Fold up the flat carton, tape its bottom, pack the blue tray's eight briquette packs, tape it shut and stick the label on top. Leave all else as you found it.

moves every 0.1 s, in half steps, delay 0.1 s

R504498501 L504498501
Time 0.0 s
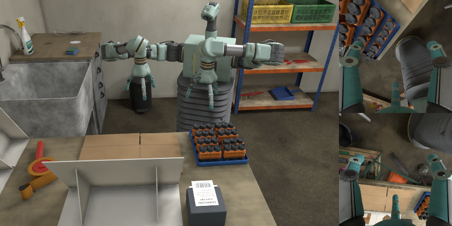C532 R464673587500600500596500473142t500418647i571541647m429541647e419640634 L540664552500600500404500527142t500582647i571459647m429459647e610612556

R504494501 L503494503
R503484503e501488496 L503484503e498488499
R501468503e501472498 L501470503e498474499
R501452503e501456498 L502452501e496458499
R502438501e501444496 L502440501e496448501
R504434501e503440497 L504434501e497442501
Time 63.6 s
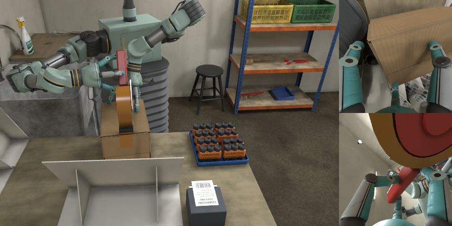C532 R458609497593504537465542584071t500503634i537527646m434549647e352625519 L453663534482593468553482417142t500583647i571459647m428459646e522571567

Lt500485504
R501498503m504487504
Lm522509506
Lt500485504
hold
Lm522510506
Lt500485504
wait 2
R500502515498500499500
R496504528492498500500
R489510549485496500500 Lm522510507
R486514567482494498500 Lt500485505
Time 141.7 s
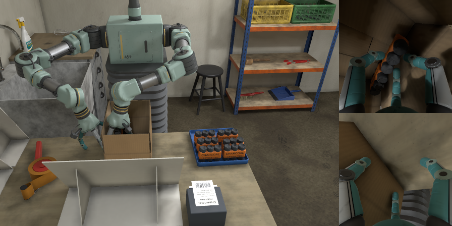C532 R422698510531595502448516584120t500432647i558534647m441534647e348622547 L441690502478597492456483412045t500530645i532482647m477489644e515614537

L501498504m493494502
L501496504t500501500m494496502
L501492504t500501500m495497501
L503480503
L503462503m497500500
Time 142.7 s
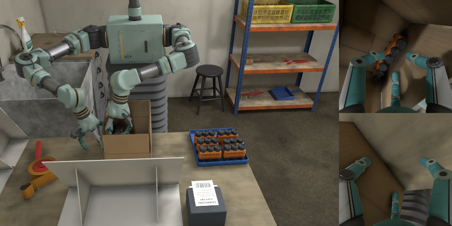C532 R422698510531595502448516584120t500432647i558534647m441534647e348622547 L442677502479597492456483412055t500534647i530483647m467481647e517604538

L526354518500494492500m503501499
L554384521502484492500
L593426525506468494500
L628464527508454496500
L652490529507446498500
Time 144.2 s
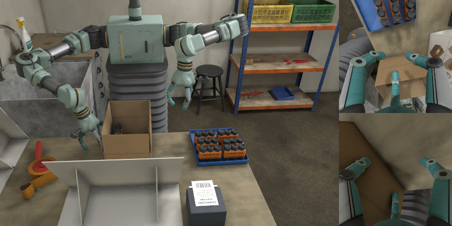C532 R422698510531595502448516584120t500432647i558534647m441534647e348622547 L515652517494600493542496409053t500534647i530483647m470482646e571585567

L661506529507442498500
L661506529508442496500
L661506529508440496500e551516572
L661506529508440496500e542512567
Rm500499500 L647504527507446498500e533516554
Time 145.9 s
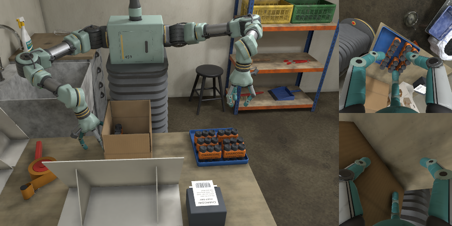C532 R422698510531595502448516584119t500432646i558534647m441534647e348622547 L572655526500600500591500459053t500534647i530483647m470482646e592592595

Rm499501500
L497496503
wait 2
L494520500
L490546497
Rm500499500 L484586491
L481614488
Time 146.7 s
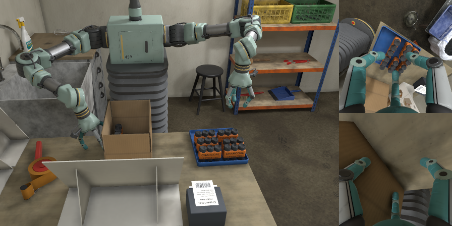C532 R422698510531595502448516584120t500432646i558534647m441535647e348622547 L571657526500600500591500459053t500534647i530483647m470482646e592593594

L477630487501502498500
L478628489
L485608493
L492586500
L495562503
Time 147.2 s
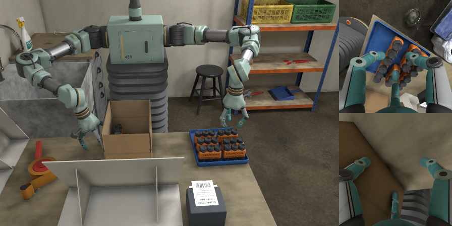C532 R422698510531595502447515584120t500432646i558534647m441534647e348622547 L567682523501600501591500459053t500534647i530483647m470482646e590604587

L497546503
L497532501
L499522502
hold
hold
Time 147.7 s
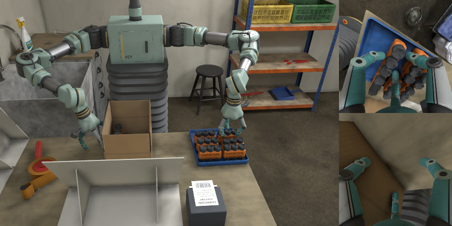C532 R422698510531595502448516584120t500432646i558534647m441534647e348622547 L567692523500600500591500458053t500534647i530483647m470482646e590609585

hold
hold
Lt500492500i493504500m506504500
Lt500488500i490506500m510506500
Lt500488500i490506500m510506500
Lt500499499i497502498m501501499
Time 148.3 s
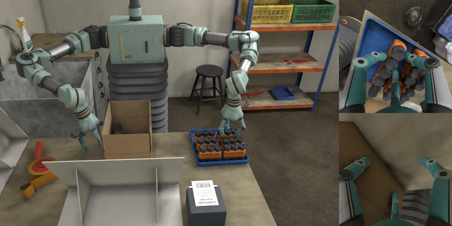C532 R422698510531595502448516584120t500432646i558534647m441534647e348622547 L567693523500600500591500459042t500528647i526485647m474485646e590609585

Lt500496497i490506495m505502497
Lt500491495i483510491m511504494
Lt500489495i483510492m513504494
L497496501t500488496i482512492m514503495
Lt500490497m512501497
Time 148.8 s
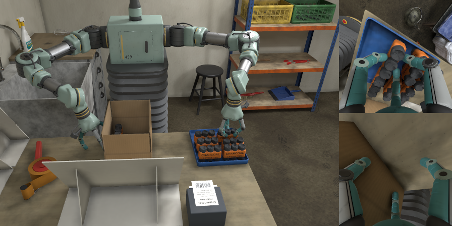C532 R422698510531595502448515584120t500432646i558534647m441534647e348622547 L567693523500600500591500459035t500524645i525485646m479491644e590609585

Li483512492m511499497
Rm499500500 Lt500492497i483513492
L499498502497498501500m511498497
hold
Lm511497497
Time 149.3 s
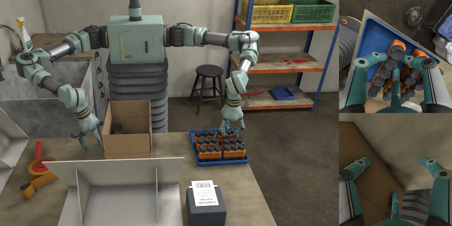C532 R422698510531595502448516584120t500432646i558534647m441534647e348622547 L567693523500600500591500459033t500522645i525485647m481491644e590609585

L497496501500500500500
L497492501
L497480501i482514491m511496497e495484494
L499462502
Rm499500499 L499436504i481511492m510505496
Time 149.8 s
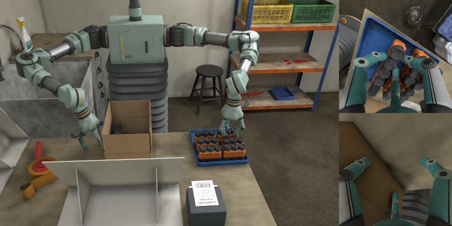C532 R422698510531595502448515584120t500432646i558534647m441534647e348622547 L567693523500600500591500459033t500522645i527485647m482490644e590609586

L499408504
L488386505500504500500
Rm500500501 L474374504500510500500
L442382505499522502500t500492497m509500497
L405400504497538501500
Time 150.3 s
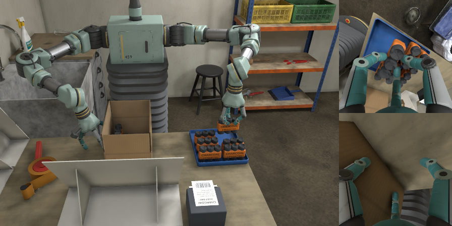C532 R422698510531595502448516584120t500432646i558534647m441534646e348622547 L566675523500600499591500458031t500521645i526485647m483494643e591601588

L373420505497550503500
L356430505497558503500i482513492m509498497
Rm499500499 L351436506497560503500e451452443
L350436506495562503500e442450438
L350438506494562505500e434450436
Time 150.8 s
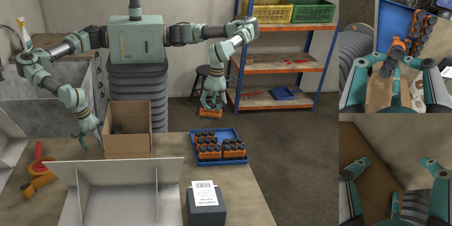C532 R422698510531595502448515584120t500432646i558534647m441534647e348622547 L542658523498600497572500431030t500521645i526485647m483494643e585591582

L347438507496562505500
L349438508496562505500t500493497i483514492m510497497
L349440508496562505500
L348446505496562505500
L346454504496562505500
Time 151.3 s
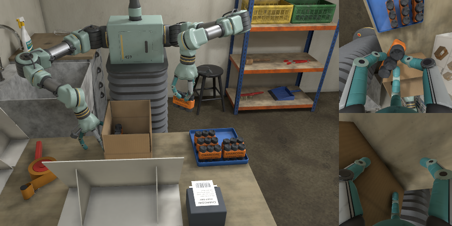C532 R422698510531595502448515584120t500432646i558534647m441534646e348622547 L511646524494600496535499406030t500521645i527485647m484493643e571581569

L343468506494564505500i480510492m507502497
L341480505494564505500
L341488507494564505500
L341490507494566505500
L350502506496562505500i482513492m509499496
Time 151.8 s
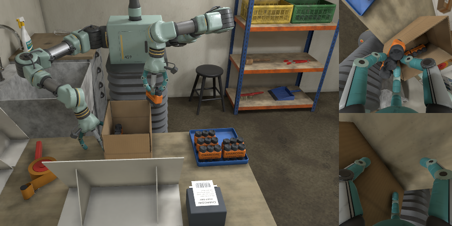C532 R422698510531595502448516584120t500432646i558534647m441534646e348622547 L479640524490599497491496400030t500521645i526484647m483495643e549576556

L366520507496554505500
L402556505496540507500
L444596504497524510500
L479630502497512510500i483514492m509498497
L497646503499504510500
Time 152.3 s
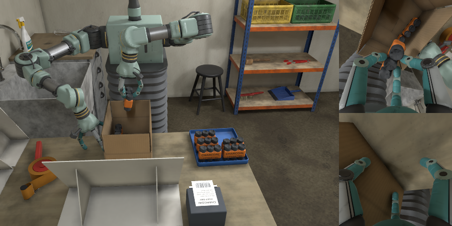C532 R422698510531595502448516584120t500432646i558534647m441534646e348622547 L453647525486599499457493410030t500521645i526484647m483495643e529581546

L503644503
L503634503
L501622504499500504500m509497498e497580484
L497610503
L494592505499500504500
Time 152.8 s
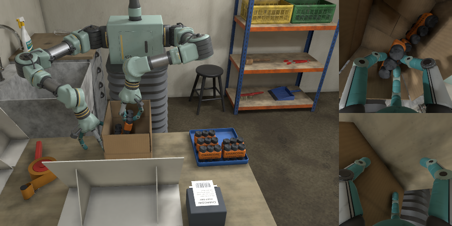C532 R422698510531595502448516584120t500432646i558534647m441534646e348622547 L453676524481598499456490411030t500521645i526485647m483494643e530601541

L487568502499500504500
L480542502498500506500
L473522500
L473508500499500504500
L477502501
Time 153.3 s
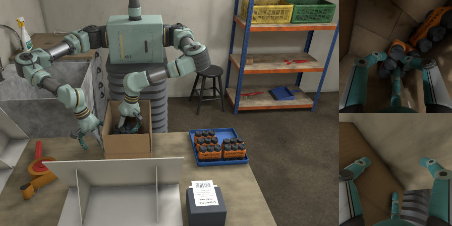C532 R422698510531595502448516584120t500432646i558534647m441534646e348622547 L450690524479598498456489411030t500521645i527485647m484494643e528610539

L485500502
Li482514491m509497497
hold
hold
hold
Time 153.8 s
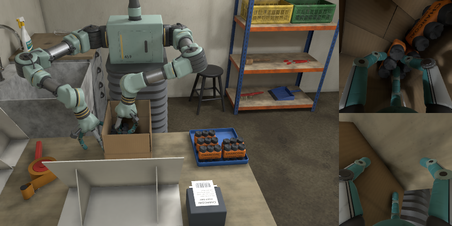C532 R422698510531595502448516584120t500432646i558534647m441534646e348622547 L446691524478597498456488411030t500521645i527485647m484493643e525612539

hold
L503496503
hold
hold
L503498503
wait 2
Lt500497499i490507497m504499499
Lt500499500i499500500m500500501
Lt500502500i501499500m499499500
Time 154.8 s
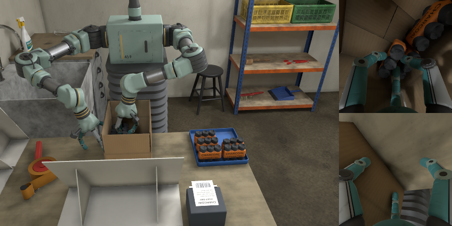C532 R422698510531595502448516584120t500432646i558534647m441534646e348622547 L446691524478597498456488411030t500521645i528485647m484494643e525612539

Lt500503500i502499500m498498500
Lt500504500i502499500m496497500
Lt500509500i505497499m490493501
Lt500509501i503497499m490492502
Lt500507501i500499499m492493502
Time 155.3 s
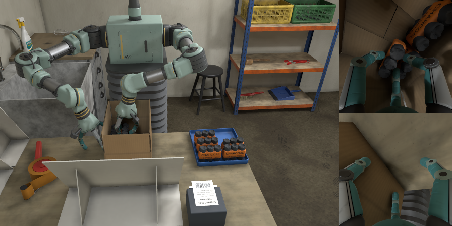C532 R422698510531595502448516584120t500432646i558534647m441534646e348622547 L446691524478597498456488411044t500528645i532482647m477489644e525612539

Lt500505501i497501499m494495502
Lt500504501m495496502
L499496502t500504502i498501500m495497502
Rm500499500 L501492503t500504502m495497502
Rm500499501 L501482504t500504501m496498501
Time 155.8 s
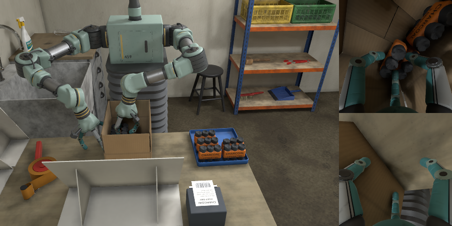C532 R422698510531595502447516584120t500432646i558534647m441534646e348622547 L447691524478597498456488411052t500533646i530483646m471482647e525612539

L505466506
L505438506500500500500t500503500m498500500
L508406507501500498500m500501499
L509378505501500496500t500499500m502502499
L511356505502500492500
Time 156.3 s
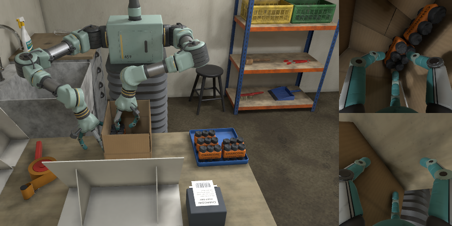C532 R422698510531595502448516584120t500432646i558534647m441534647e348622547 L447681524478598498456489411056t500537647i530483647m468482647e527606539

L513348504502498492500t500498500m502501500
Rm499499499 L522352505502494492500
L547380504502482492500
L585420503504464493500
Rm499500500 L621460502506446494500
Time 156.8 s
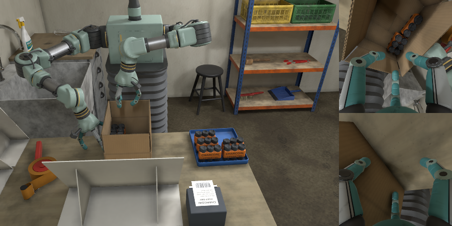C532 R422698510531595502448516584119t500432646i558534647m441533646e348622547 L452653525483599498461492408053t500535647i530483647m470483647e529586544

L646488501506434494500
Rm500501500 L657500501506428494500
L661506502506424494500
Rm499500500 L659506501508424494500
L661508502508424494500
